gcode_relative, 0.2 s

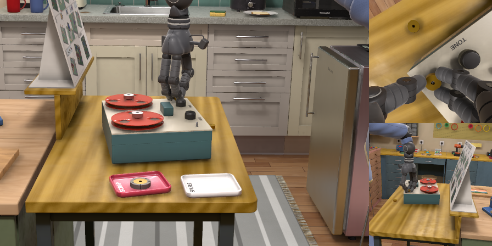R 675 -167 102, -1 0 -100, 31 95 0, 11, tips 0 -17 176, 15 16 178, -15 16 178. Base. Camera 355 1443 512, 18 -94 -29, -98 -19 2

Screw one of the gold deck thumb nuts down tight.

G91 G1 X-0.2 Y0.6 Z-0.1 A-0.1 B-0.5 C-18.9 S0.0
